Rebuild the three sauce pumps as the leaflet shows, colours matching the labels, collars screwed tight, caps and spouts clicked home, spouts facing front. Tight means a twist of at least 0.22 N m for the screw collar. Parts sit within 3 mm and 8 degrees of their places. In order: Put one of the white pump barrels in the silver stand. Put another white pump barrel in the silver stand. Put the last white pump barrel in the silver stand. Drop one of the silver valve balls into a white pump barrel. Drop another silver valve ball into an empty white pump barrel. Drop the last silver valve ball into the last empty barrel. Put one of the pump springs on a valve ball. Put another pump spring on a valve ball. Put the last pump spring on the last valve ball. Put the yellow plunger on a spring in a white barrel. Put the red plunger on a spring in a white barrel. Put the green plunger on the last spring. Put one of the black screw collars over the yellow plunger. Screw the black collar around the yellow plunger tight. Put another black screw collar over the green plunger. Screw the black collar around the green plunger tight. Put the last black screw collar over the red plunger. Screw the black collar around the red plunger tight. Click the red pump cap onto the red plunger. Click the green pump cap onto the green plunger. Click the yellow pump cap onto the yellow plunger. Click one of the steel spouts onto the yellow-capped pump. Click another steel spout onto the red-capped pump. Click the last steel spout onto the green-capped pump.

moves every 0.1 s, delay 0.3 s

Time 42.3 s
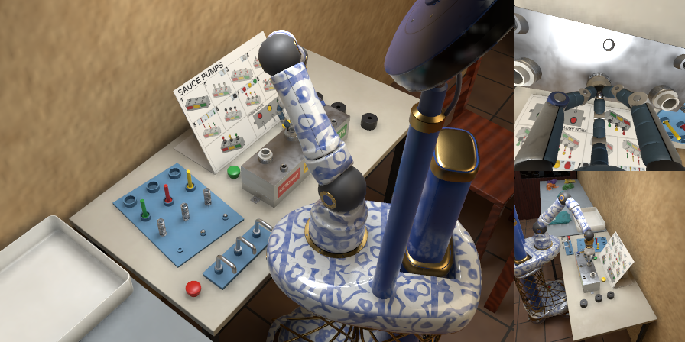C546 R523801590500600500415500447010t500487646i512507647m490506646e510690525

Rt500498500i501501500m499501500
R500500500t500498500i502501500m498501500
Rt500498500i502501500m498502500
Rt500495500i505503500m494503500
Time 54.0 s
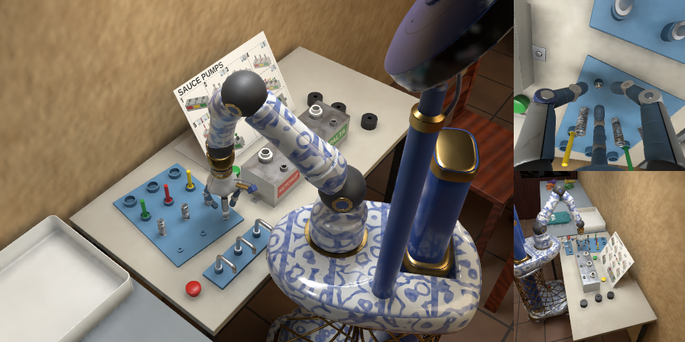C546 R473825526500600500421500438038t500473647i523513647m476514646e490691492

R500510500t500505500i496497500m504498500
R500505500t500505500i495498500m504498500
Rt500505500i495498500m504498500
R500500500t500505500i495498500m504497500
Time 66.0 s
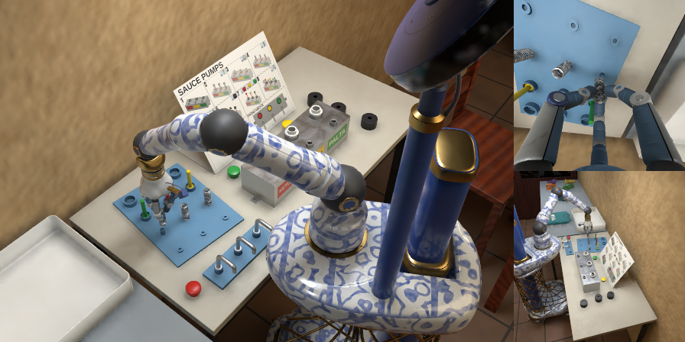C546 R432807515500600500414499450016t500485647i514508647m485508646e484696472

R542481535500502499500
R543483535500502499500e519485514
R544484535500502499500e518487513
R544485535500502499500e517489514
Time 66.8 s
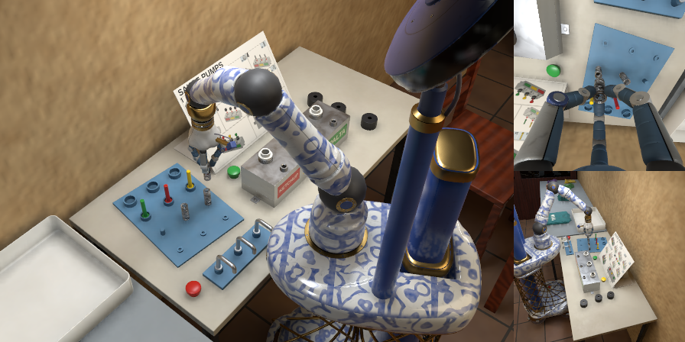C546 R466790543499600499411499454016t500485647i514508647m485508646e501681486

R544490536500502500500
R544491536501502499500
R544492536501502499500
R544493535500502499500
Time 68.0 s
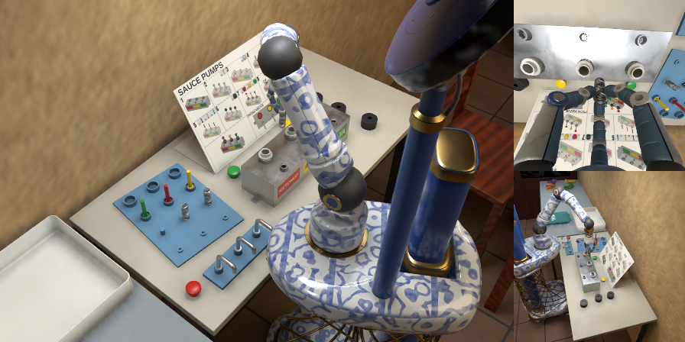C546 R519783587500600499407500462016t500485647i514508647m485508646e510685516

hold
hold
Ri491496496m507497497
hold
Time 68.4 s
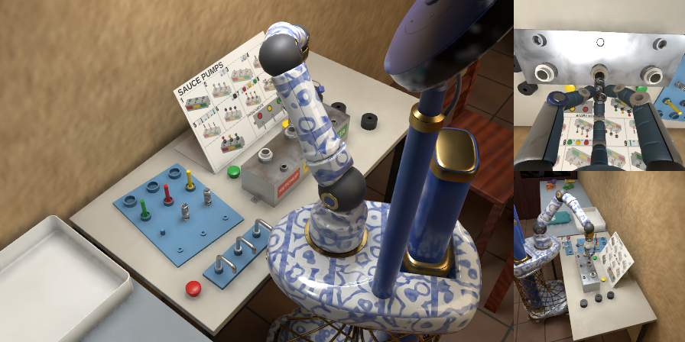C546 R523785590500600500407500463016t500485647i514508647m485508646e511686519

hold
R500506499499500499500
R500512499499500498500
R499515500
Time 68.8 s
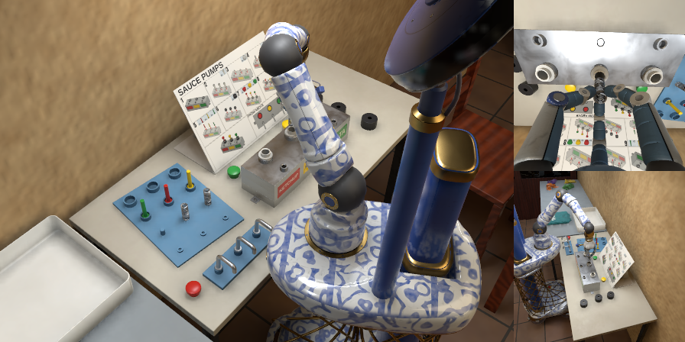C546 R523785590500600500407500463016t500485647i514509647m485508646e511686519

R499516500
R500519500
R501523500
R500523499
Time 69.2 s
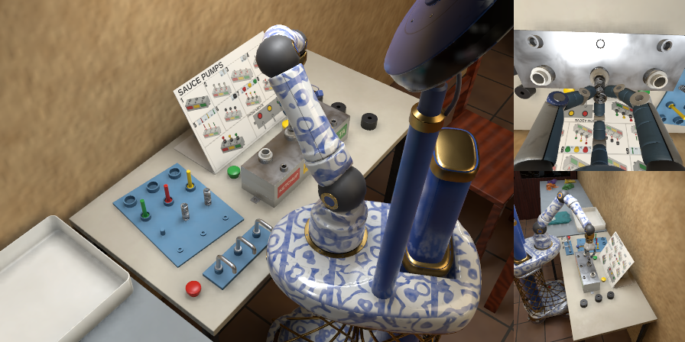C546 R523791590502600499407501463016t500486647i514509647m485508646e509688521

R500518499
R500510500
hold
hold
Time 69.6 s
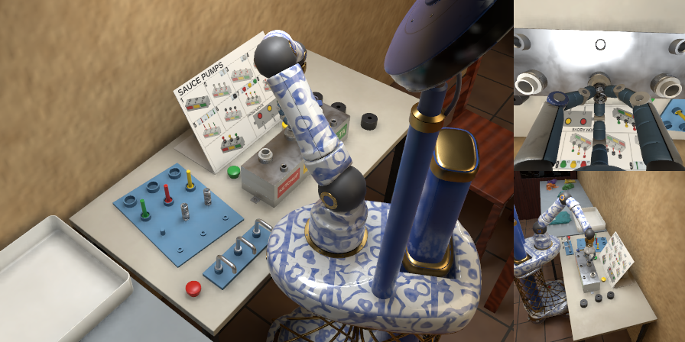C546 R523800590502600499407501463016t500486647i514509647m485508646e508692525

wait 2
R500500500500499500500t500504498i494496497m505497498
Rt500501499i498499499m502499499
Rt500499500i501500500m499500500
R500499500t500499500i501501500m499501500
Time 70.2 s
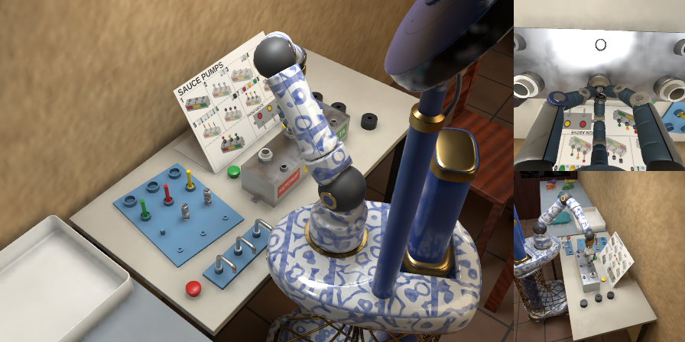C546 R523801590502600499407501463016t500485647i514509647m485509647e508692525

R500498500t500498500i501501500m498501500
R499496499t500498500i502501500m498501500
R495488496t500494500i504503500m495503500e497495491
R489480491t500489500i509505500m491505500e496491483
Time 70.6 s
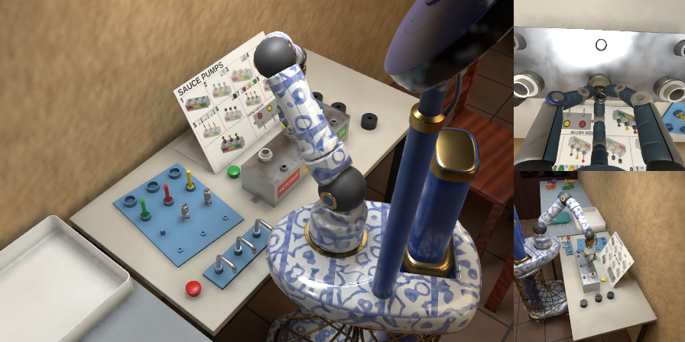C546 R523801590502600499407501462020t500484647i516510647m484509647e508692525

R475482480500501500500t500487500i510505500m490506500
R463489470m493504500
R455495465m497502500
R453499463
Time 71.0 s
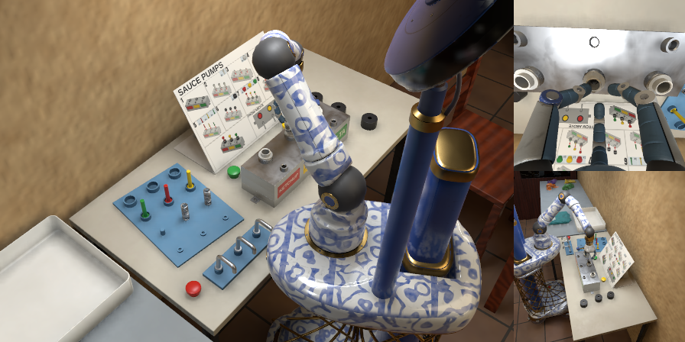C546 R518795586502600499407501463038t500473647i523514647m476514647e506688518

R453503463i501500499e489495470
R454505464e488498472
R454506463499500501500e489499473
R454507464e489501475
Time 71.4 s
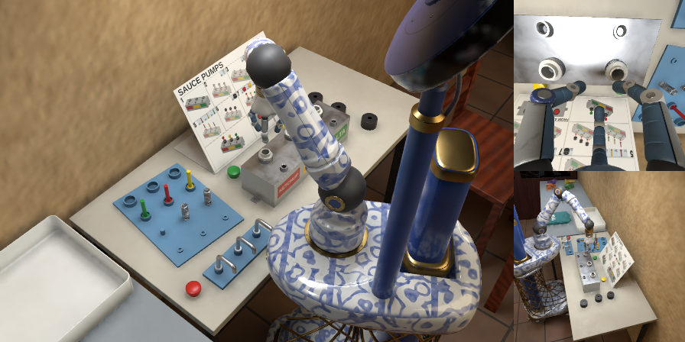C546 R499794571502600500407502463046t500469647i527516647m473515647e503684504

R454509464e488503476
R454510464e487505477
R454511464500500501500e487506478
R455512464e486508479
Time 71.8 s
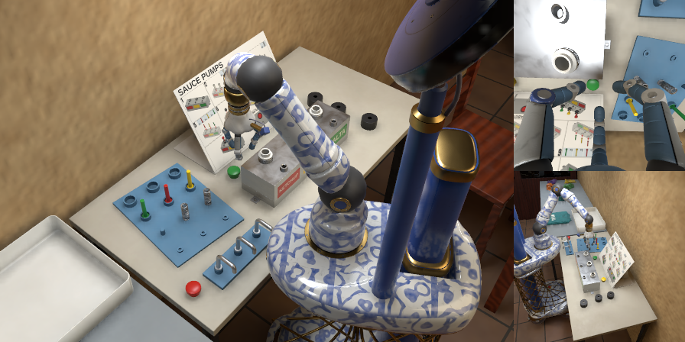C546 R480797556502600500407501463047t500468647i527515646m473516647e498685493

R456513465e485510480
R456515465e483513481
R457518466e482516482
R460520469e482518484
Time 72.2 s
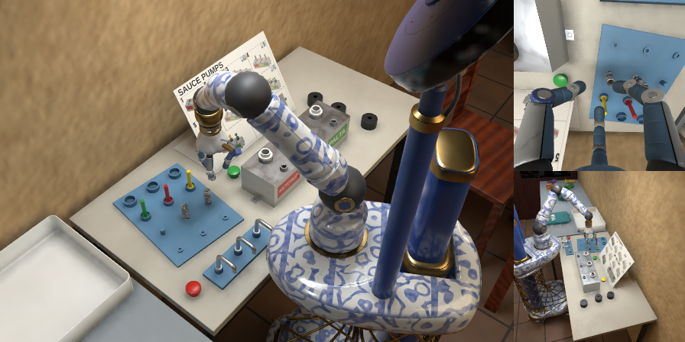C546 R461802540501600500407501463047t500468647i527515646m473516647e491689484

R471521477e485516490
R482519486e489512495
R492511494500499502500e494506499
hold
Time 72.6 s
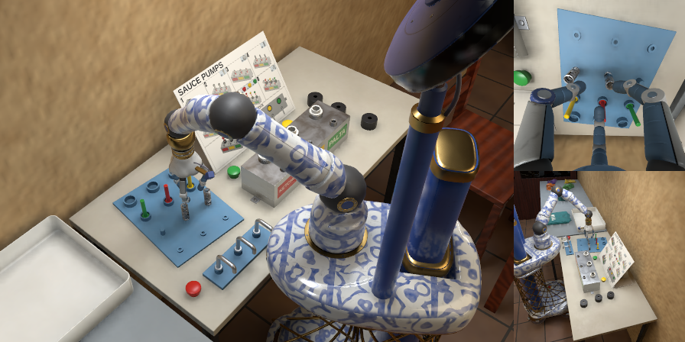C546 R446810528501600500407501463047t500468647i527515646m473516647e484696478

hold
hold
R500500500
hold
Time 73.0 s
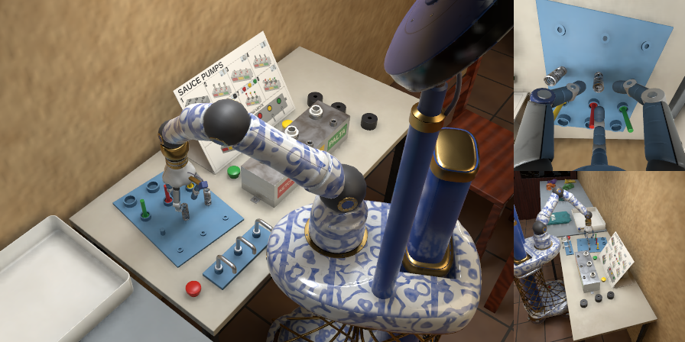C546 R444813526500600500407500462047t500468647i527515646m473516647e482698477

hold
R500504501t500505500i496498500m505497500
R500509501
R500513501t500505500i496498500m505497500
R500515501t500505500i496498500m505497500
R500513500t500505500i496498500m505497500
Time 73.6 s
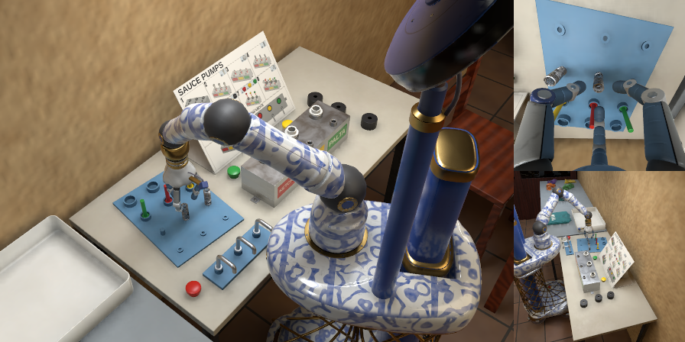C546 R443814526500600500407500462043t500471647i526515646m475514647e481699478

R500509500t500505500i496498500m505497500
Rt500505500i496498500m505497500
R500501500t500505500i496498500m505497500
Rt500505500i496498500m505497500
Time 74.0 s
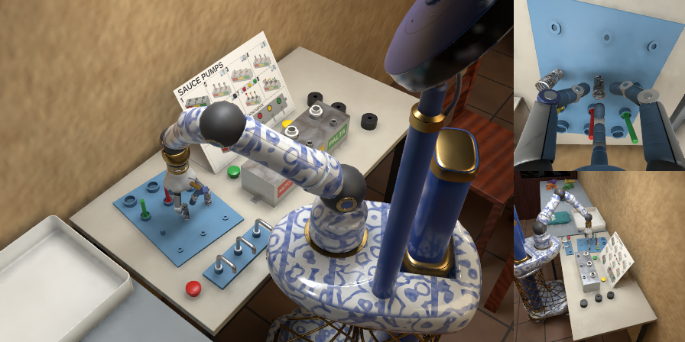C546 R443820526500600500407500462030t500477647i521512646m481511647e479701479

Rt500505500i496498500m505497500
Rt500505500i496498500m505497500
Rt500502500i499499500m502499499
Rt500504497i495497497m507496496
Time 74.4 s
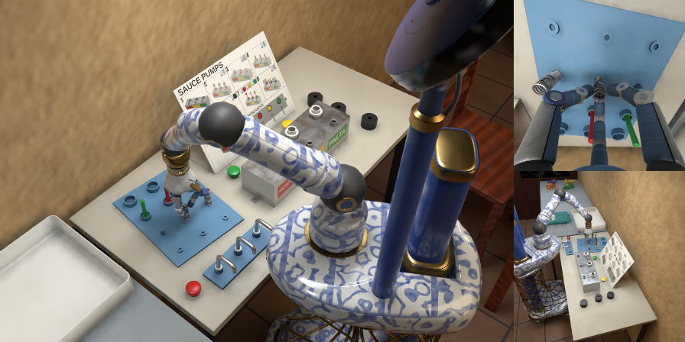C546 R443821526500600500407500462019t500483647i517510646m486508647e479701479

Rt500506496i493495496m509495494
Ri493496496m508495495
hold
R500498500m506496497
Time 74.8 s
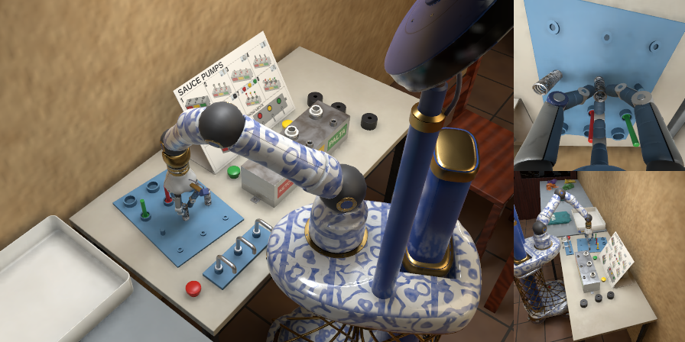C546 R443821526500600500407500462017t500484647i516509647m487507647e479701479

R500489500
R501478501
R507470504500501500500
R514466509t500505498i495497498m506496497e517482497
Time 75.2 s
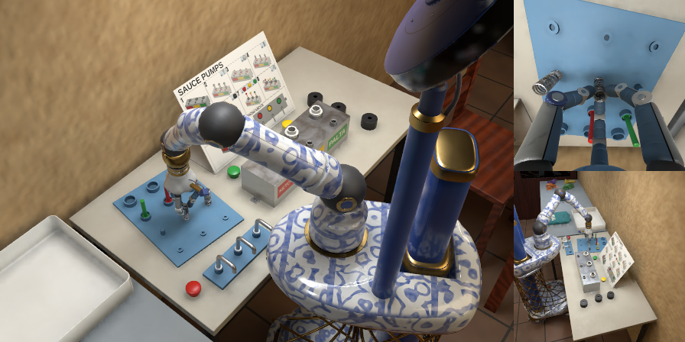C546 R443820526500600500407500462016t500484646i516509646m488507647e480700479

R524466516500501499500t500504498m505496497
R533467521500502499500t500505498
R539470525i494496497m506495497
R542472527500502500500t500506498i493496497
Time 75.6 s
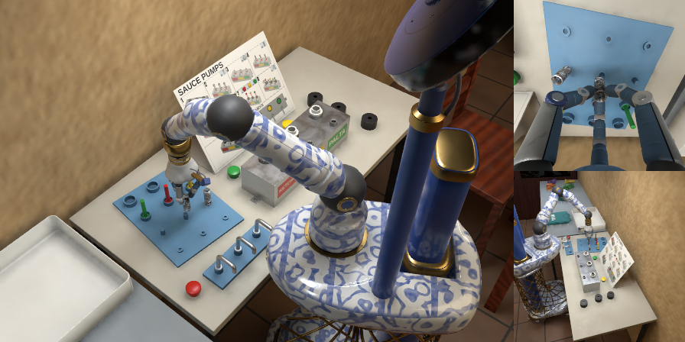C546 R447807529499600500407499463016t500484646i516509646m488507647e487693478

R542475527
R542477527500501499500
R544478528500502499500m507496496e519488510
R544479528500502499500
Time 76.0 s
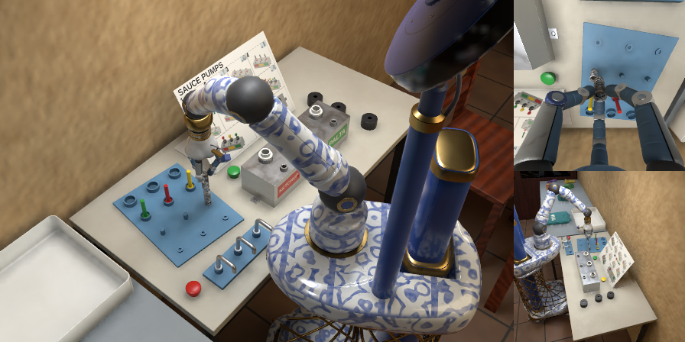C546 R463795539499600500406499466016t500484647i516509646m488507647e498683483

R545482528500502499500
R545484529
R545489529500501499500
R542494527500502499500
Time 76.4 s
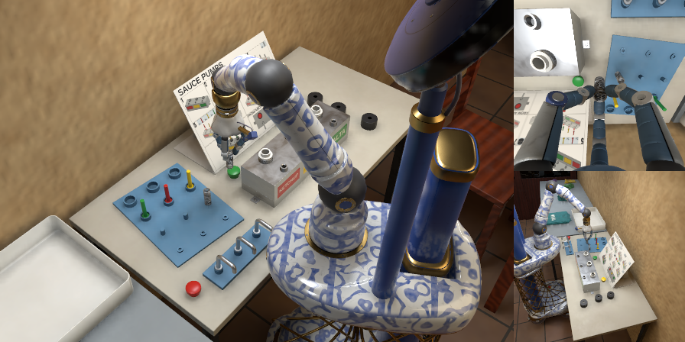C546 R481786551499600499405499468016t500484647i516509646m488507647e507678488

R532502521t500505498i495497498m505496498
R520508513i494496497m506496497
R509508506i495497497m505496497
Rt500504498i496497498m505497498
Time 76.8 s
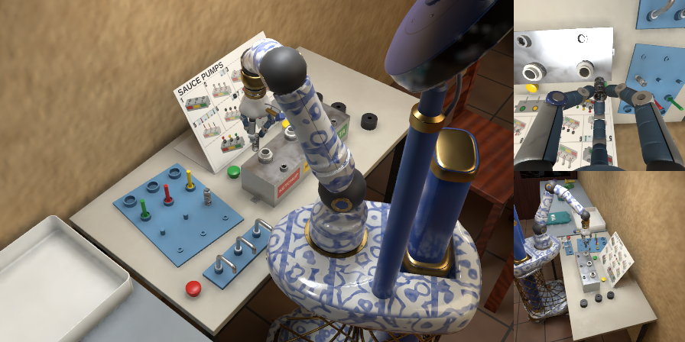C546 R499782562499600499405499470016t500484647i516509646m488507647e511677495

hold
Rm504497498
hold
hold
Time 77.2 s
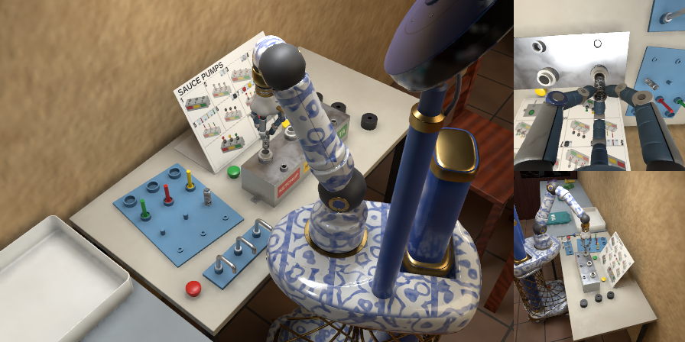C546 R503785565500600499405500470017t500484647i516509646m487507647e511678497

hold
R499506501
R499513502
R499516502
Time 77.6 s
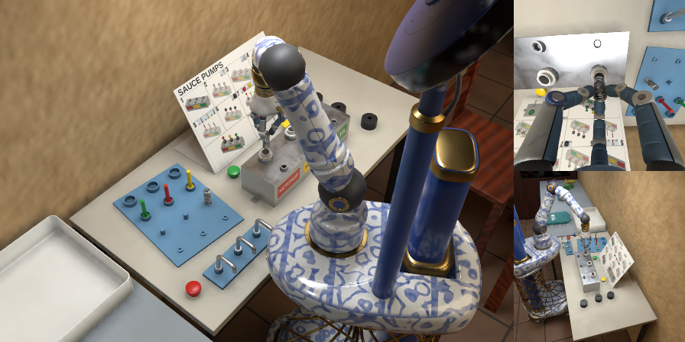C546 R503785565500600500405500470017t500484647i516509646m487507647e511678497

R500516501e490507505
R500519499
R500523500
R500523500
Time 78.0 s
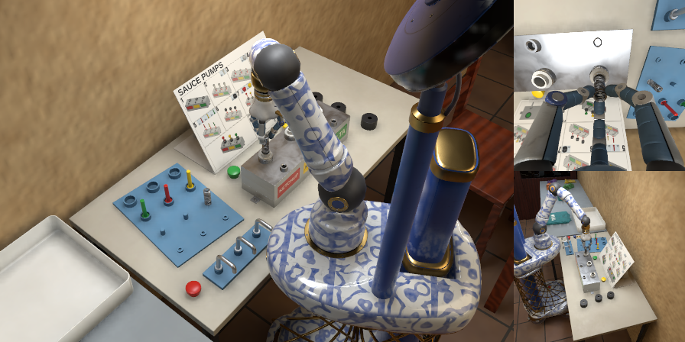C546 R502791565500600499405500470017t500484647i516509646m487507647e507680500

R500519500t500505498i494497498m505496497
R500510500t500506497i493496497m506495496
Rt500505498i494497497m505496497
R500500500t500504498i496497498m504497498
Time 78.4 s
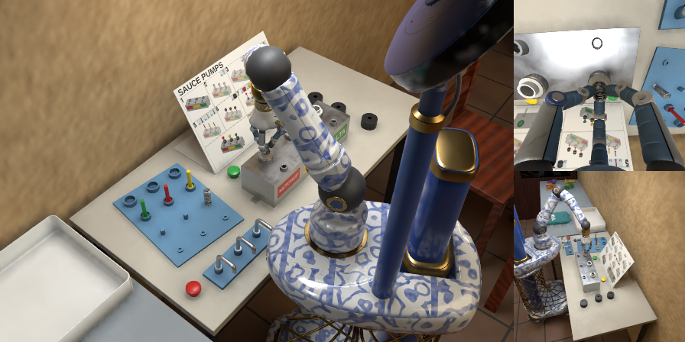C546 R502800565500600499404500470017t500484647i516509646m488507647e503684504

hold
Rt500503499i497498499m503498499
Rt500501500i499499500m501499500
R500499500500499500500t500499500i500501500m499500500
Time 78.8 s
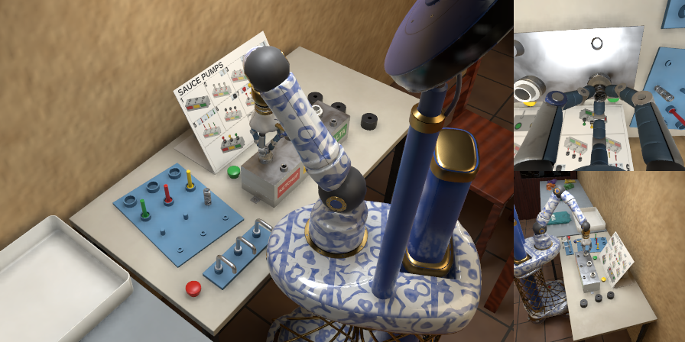C546 R502801565500600499404500470017t500484647i516509646m487507647e503684504

Ri501501500
Rt500498499i502501499m498501499
R500499500t500498500i502501500
R499497500t500494500i505503500m494504500
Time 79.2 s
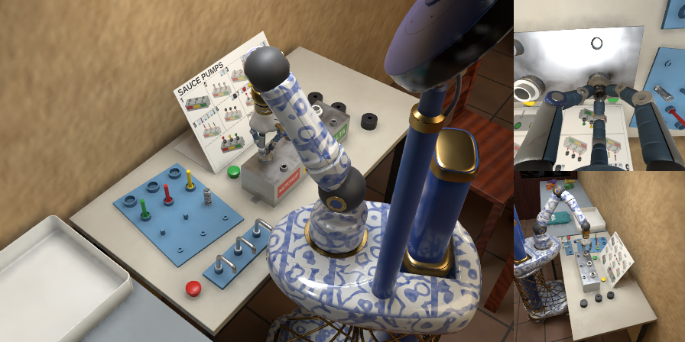C546 R502801565500600500405500470019t500482647i517510647m486507647e503684504

R495490497t500489500i510505500m489507500
R488485493500501500500t500489500i510505500m489507500
R473489484i506503500m492505500
R459497477e489501478
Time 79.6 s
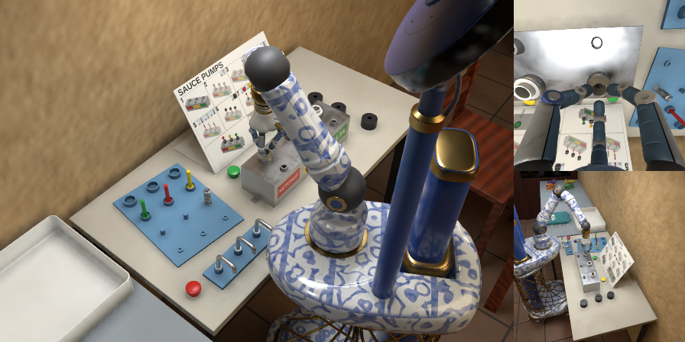C546 R501799565500600500405500470031t500476647i521513646m481511647e504683503

R452506473e483506478
R451510473e481508481
R452514474e480511483
R453517474
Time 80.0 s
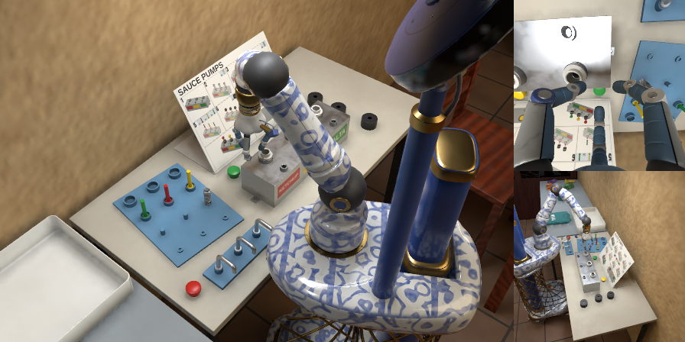C546 R487797556501600500404501470046t500469647i527515646m473515647e500683494

R455522475500500501500
R459525477
R472525484
R485522491
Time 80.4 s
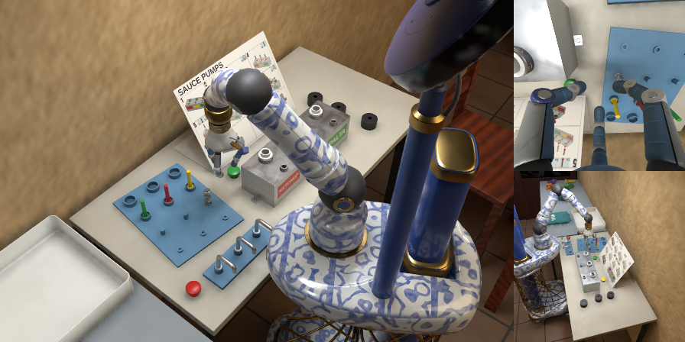C546 R467804545501600500404501470046t500469647i527515646m473515647e491689488

R494513497
hold
hold
hold
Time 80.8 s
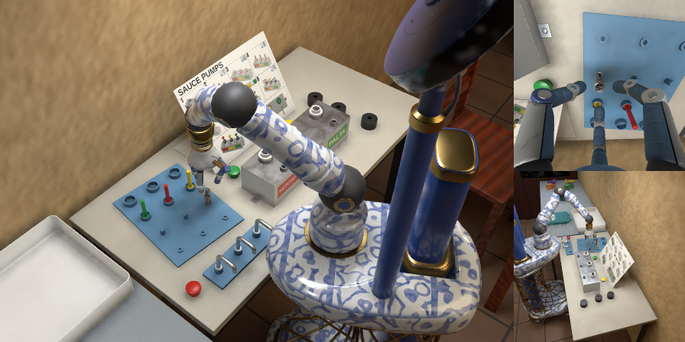C546 R459813541500600500404500470046t500469647i527515646m473515647e485695487

hold
R500505501t500505500i496498500m504497500
R500509501
R499514501t500505500m505497500
R499515501t500505500i496498500m505498500
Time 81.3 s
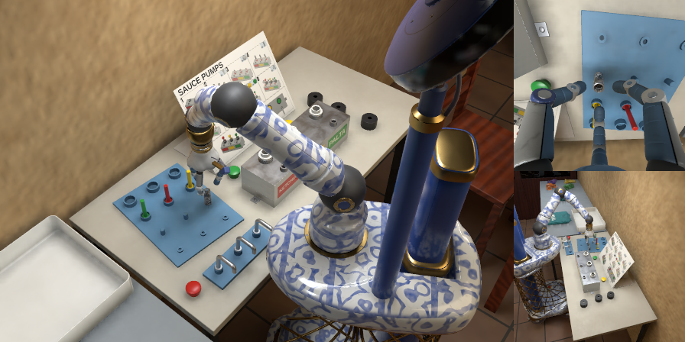C546 R459814541500600500404500470045t500470647i527515646m474515647e485695487

R500513500t500505500i496498500m505498500e493508502
R500509500t500505500i496498500m505498500
R501504500t500505500i496498500m505497500
Rt500505500i496498500m505497500
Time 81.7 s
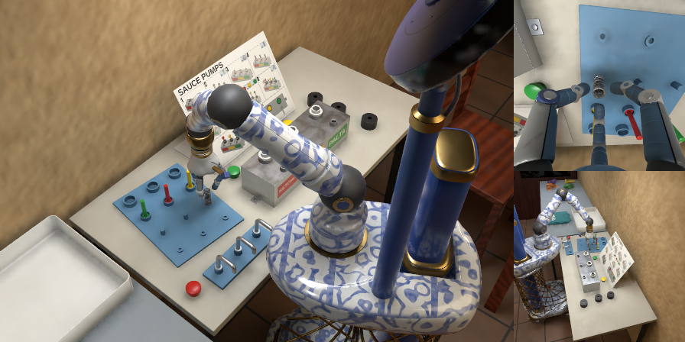C546 R459820541500600500404500471032t500477647i522513646m480512647e482698489

R500500500t500505500i496498500m505497500
Rt500505500i496498500m505497500
Rt500505500i496498500m505497500
Rt500501499i500499500m501499499
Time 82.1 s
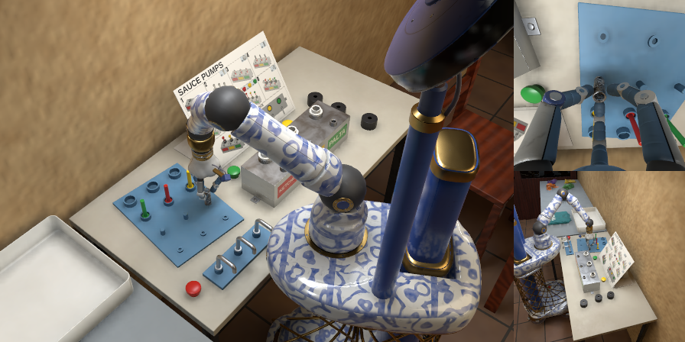C546 R459821541500600500404500470021t500483647i517510646m485509647e482699489

Rt500504498i496497498m505497497
Rt500506497i493496496m508495495
hold
hold
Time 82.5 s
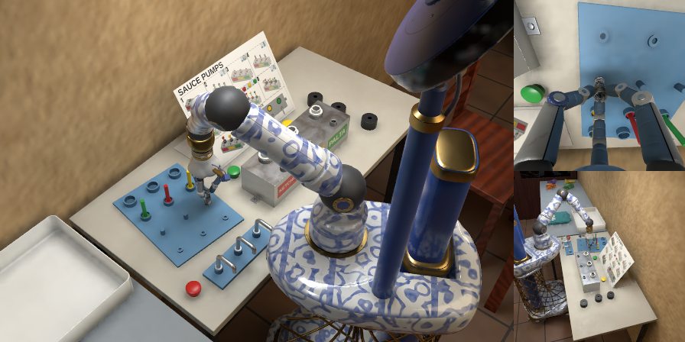C546 R459821541500600500404500470018t500484647i517509647m487508647e482699489

R500488500m507496497
R502477502
R507472511
R513474523
R520476536e509493515
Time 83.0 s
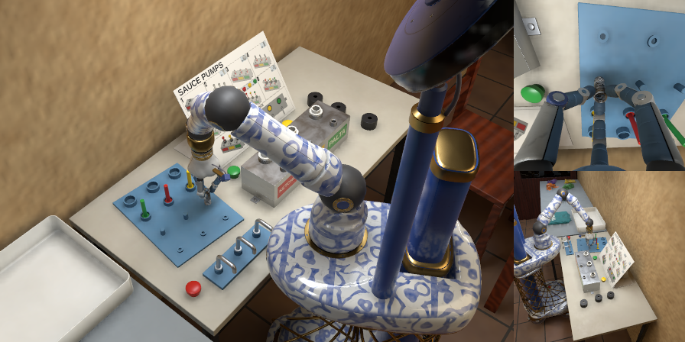C546 R459818541500600500404500470016t500485647i516509646m487508647e484696488

R526478543
R529479546
R531480547
R532481545
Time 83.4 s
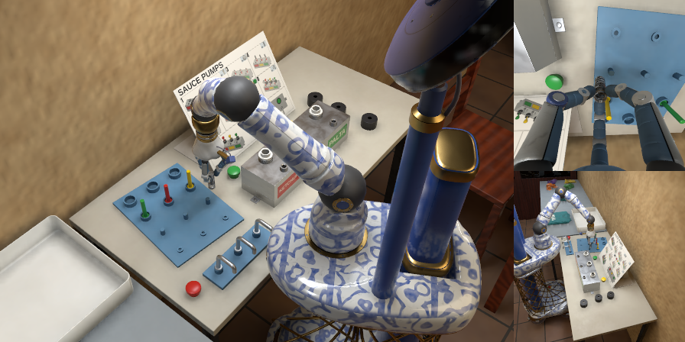C546 R465807552500600500404500470016t500485647i516509646m487508647e488693494

R534482544e510501525
R536483542e510502524
R538483540e512502525
R541483539e514501525
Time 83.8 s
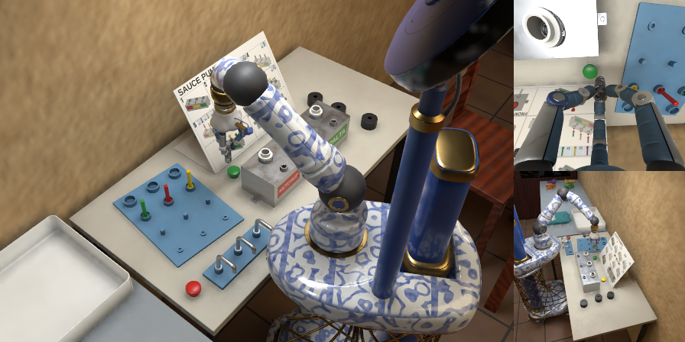C546 R478799571500600499405499470016t500485647i516509646m487508647e493692506

R543484537
R544485535
R545485532
R547486530
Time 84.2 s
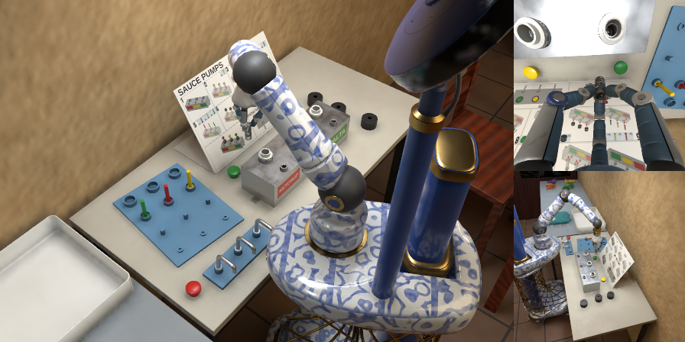C546 R494792588500600499405500470016t500485647i516509646m487508647e499693517

R549487528
R551489526e519506522
R552490524
R551493522
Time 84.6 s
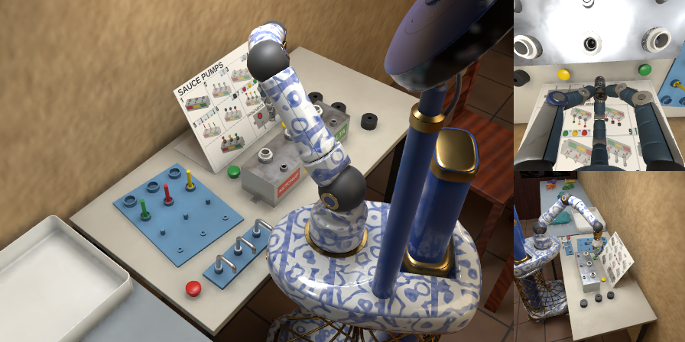C546 R513786602500600499405499470016t500485647i516509646m487508647e507694527

R550496520
R540503515
R525508510
R511507504501500499500
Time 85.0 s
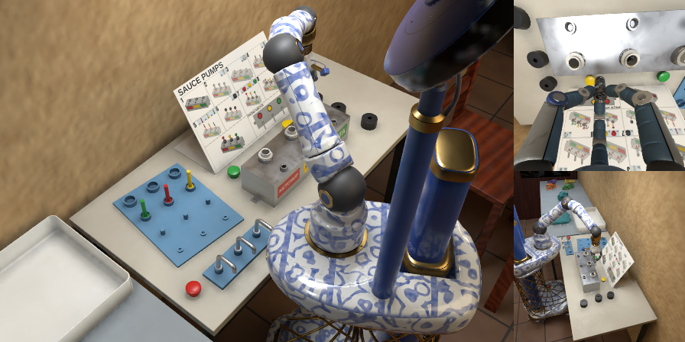C546 R534782612499600499405499470016t500485647i516509646m487508647e517697537

hold
R500499500
hold
hold
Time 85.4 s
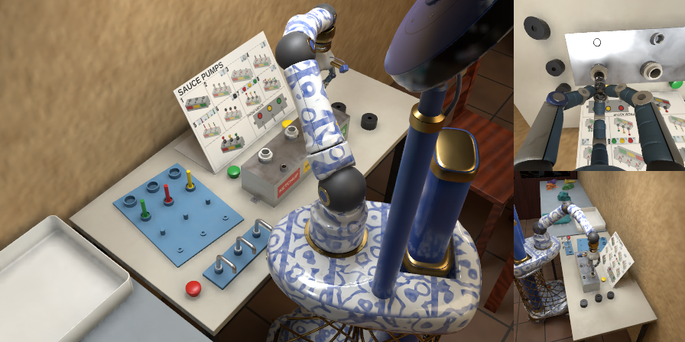C546 R544785615500600500405500470016t500485647i516509646m487508647e520699541

hold
hold
R500507500t500506497i495496497m506495496
R500513501
R500516501
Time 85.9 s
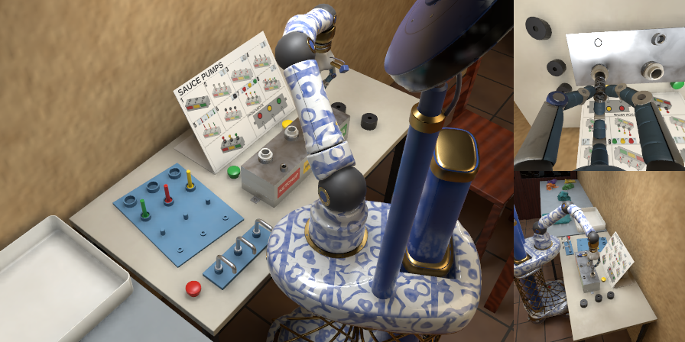C546 R544785615500600500405500470016t500485647i516509646m487508647e520699541

R500516500e496508505
R500520500
R500523500
R500524500
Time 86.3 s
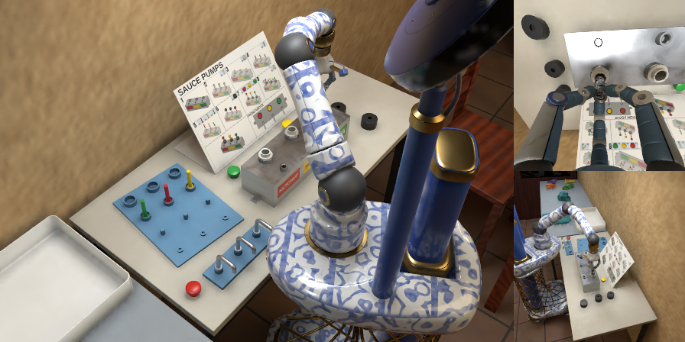C546 R544790616500600500405500470016t500485646i516509646m487507646e519702542

R500519500
R500511500
hold
hold
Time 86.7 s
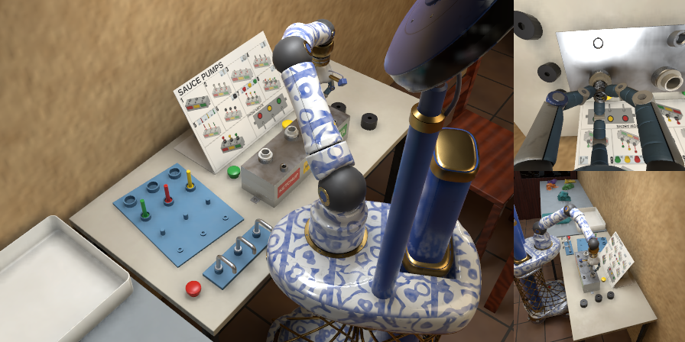C546 R544799616500600500405500470016t500485646i516509646m487507646e518706545

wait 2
Rt500504498i495497498m504497498
Rt500501499i498499499m501499499
Rt500499500i501500500m499500500
Rt500499500i501501500m499501500
